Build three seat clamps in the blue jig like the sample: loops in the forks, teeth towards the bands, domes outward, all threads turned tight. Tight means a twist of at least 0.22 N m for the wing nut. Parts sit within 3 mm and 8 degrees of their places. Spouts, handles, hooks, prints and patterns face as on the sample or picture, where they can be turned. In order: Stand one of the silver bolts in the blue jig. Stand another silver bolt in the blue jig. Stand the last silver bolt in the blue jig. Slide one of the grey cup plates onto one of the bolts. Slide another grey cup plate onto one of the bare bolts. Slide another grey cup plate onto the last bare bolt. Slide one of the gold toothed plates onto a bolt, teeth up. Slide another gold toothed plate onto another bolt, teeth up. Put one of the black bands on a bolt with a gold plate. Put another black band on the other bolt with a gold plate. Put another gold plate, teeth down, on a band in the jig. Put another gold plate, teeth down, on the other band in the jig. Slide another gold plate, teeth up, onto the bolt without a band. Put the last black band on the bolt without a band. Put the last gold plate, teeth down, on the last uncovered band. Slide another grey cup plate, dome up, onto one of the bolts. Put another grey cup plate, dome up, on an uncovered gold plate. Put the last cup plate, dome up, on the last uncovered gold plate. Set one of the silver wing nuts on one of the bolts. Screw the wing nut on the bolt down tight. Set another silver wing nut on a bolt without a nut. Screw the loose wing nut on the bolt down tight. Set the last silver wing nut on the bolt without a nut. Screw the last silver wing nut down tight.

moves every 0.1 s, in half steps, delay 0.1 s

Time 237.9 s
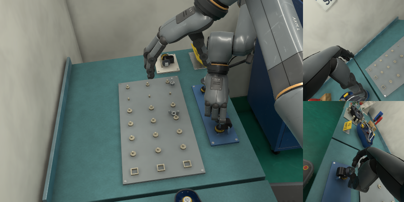C542 R535669417500600500457500410008t517529607i525564610m506543574r487540566e592613515 L505594386500600500600500499096t517513622i529394623m506393625r482393621e554584305

R501498502498620501500
R502500503500622500500i500500499
R502500503501622502500
R503500501501622502500e558562362
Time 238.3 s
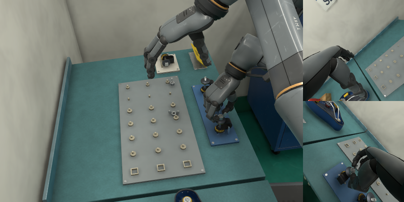C542 R536669418500600498403500474009t517528607i525564609m506543574r487540566e615632494 L506594386500600500600500499096t517513622i529394623m506393625r482393621e554584305

R504498500501598502500t501500501
R502498499503552501500
hold
Rt501501500
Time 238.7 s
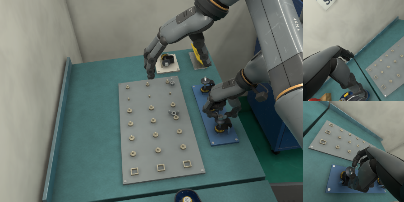C542 R536669417499600499404499529009t517528608i525564609m506543574r487540566e619638479 L505594385500600500600500499096t517513622i529394623m506393625r482393621e554584305

hold
Rt501501499
R499498498500472500500t501501499
R497494499500424500500e479472591
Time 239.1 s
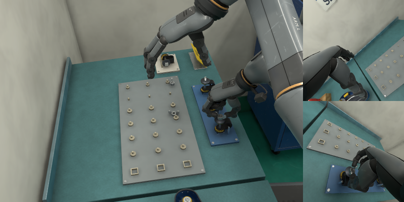C542 R536669417499600499404499527009t518528608i525564609m506543574r487540566e618637481 L506594386500600500600500499096t517513622i529394623m506393625r482393621e554584305

R496490500500392500500
R496488500498382501500t499500500e435432630
R497488499498382501500e413416621
R498488497498380501500
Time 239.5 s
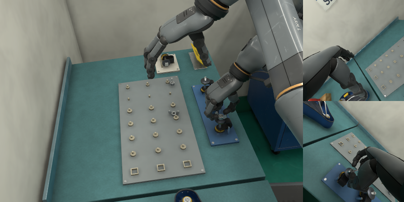C542 R535667417499600500412499452008t518529607i525564609m506543574r487540566e605624507 L506594386500600500600500498096t517513622i529394623m506393625r482393621e554584305

R499488494500384500500
R498488497499388498500
R499492498499390498500e381404518
R499494498499390498500e393430487
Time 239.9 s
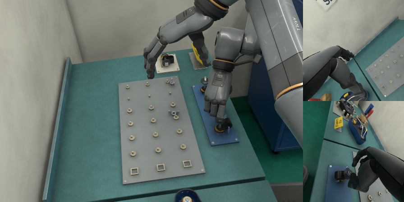C542 R535666416498600500468500405008t517529607i525564609m506543574r487540566e586607517 L505594386500600500600500499096t517513622i529394623m506393625r482393621e554584305

R501496497499388498500
R501496494499384498500
R503496493500380500500
R504498495500380500500
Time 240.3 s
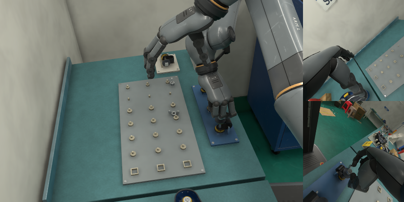C542 R535665416498600499557501418008t517529607i525564609m506543574r487540566e561597507 L505594386500600500600500499096t517513622i529394623m506393625r482393621e554584305

R505500497502380499500
R505498497502380499500
R506502499503380501500
R506510501503380501500
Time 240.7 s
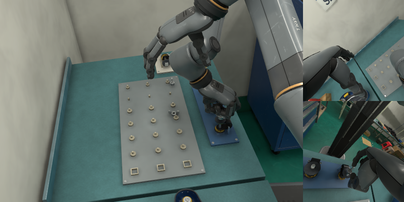C542 R536665415498600498600502491008t517529607i525564609m506543574r487540566e548596489 L505594386500600500600500499096t517513622i529394623m506393625r482393621e554584305

R503516501503418501500
R500518500502506499500e500502496
R498516501502582499500
R497510502502614499500
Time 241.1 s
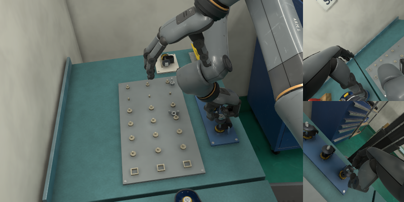C542 R536668415499600499598502519008t517529607i525564609m506543574r487540566e548596487 L505594385500600500600500499096t517513622i529394623m506393625r482393621e555584305

R497504502499620498500
R497500502499620498500
R497500502500620500500
R498500501500618500500
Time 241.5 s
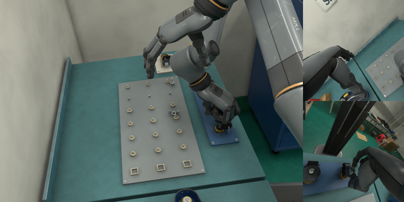C542 R535669416499600500578501437008t517529607i525564609m506543574r487540566e560600504 L505594386500600500600500498096t517513622i529394623m506393625r482393621e554584305

R499500503497618499500
R500500504497614499500t501500500
R500500504497610499500
R501500502497608499500
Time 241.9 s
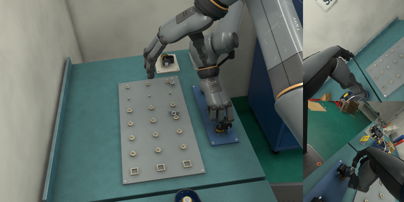C542 R535669417499600500504500400008t517529608i525564609m506543574r487540566e578603517 L505594386500600500600500498096t517513622i529394623m506393625r482393621e555584305

R503498501498608501500e620584491
R503498501498614501500
R501500502498618501500i500501500
R501500502500620500500
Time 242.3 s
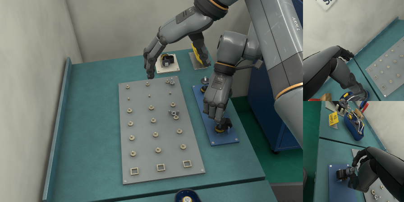C542 R535669417500600499431499427008t517528608i525564609m506543574r487540566e603622509 L505594386500600500600500499096t517513622i529394623m506393625r482393621e554584305

R502500503501622502500i500501501
R503500501503622501500e570566367
R504498500502612499500
R502496499501534502500
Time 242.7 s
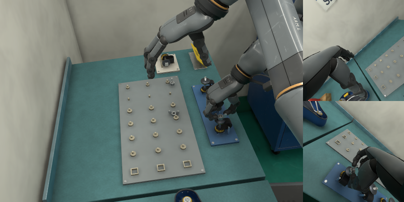C542 R536669417500600499400500505009t517528608i526565610m506543574r487540566e619636483 L506594386500600500600500499096t517513622i529394623m506393625r482393621e554584305

R497492499501444502500i500499500
R495490503501394502500t501501500e449452622
R497488502501382502500i500499499e424432630
R497488499500382500500t499500500
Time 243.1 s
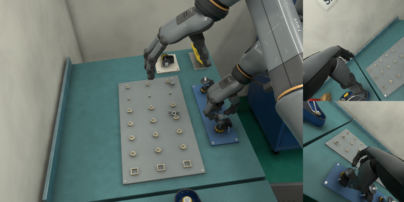C542 R536668417499600500406499466008t518529608i525564610m506543574r487540566e610628502 L506594386500600500600500499096t517513622i529394623m506393625r482393621e555584305

R497488495500382500500t499500500
R497488492497386499500
R500488496497390499500
R499490498499390498500e380410509
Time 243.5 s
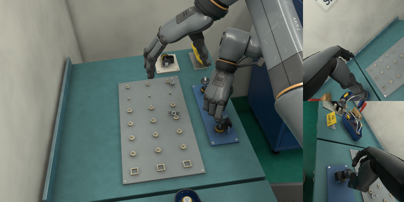C542 R535666416498600500464499407008t517529608i525564609m506543574r487540566e585607518 L505594386500600500600500499096t517513622i529394623m506393625r482393621e555584305

R499494498500390500500e393438480
R501496494499386498500
R503498493499382498500
R503498493501380497500
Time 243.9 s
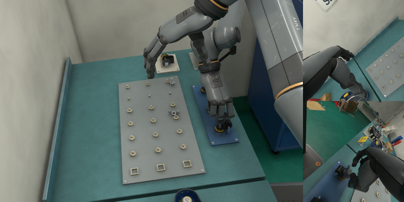C542 R535665416498600499543500410008t517529608i525564609m506543574r487540566e564597510 L505594386500600500600500499096t517513622i529394623m506393625r482393621e554584305

R504498495502380499500
R505498497502380499500
R505498497502380499500
R506504499503380501500
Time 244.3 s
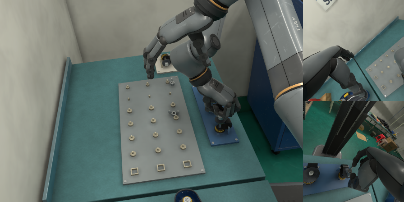C542 R536665416498600499597501475008t517529608i525564609m506543574r487540566e550597492 L505594386500600500600500499096t517513622i529394623m506393625r482393621e554584305

R506512499501380502500
R504516500502440499500
R500518500502534499500e509510511
R498516501500598500500e530514555
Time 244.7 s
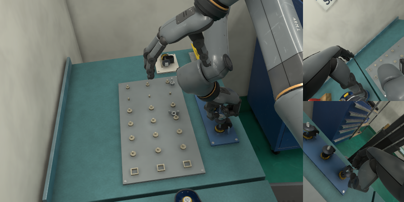C542 R536668415499600499595501531008t517529608i525564609m506543574r487540566e547597485 L505594385500600500600500499096t517513622i529394623m506393625r482393621e554584305

R497508502500616500500
R497500502499618498500
R498498501499620498500
R498500501499620498500
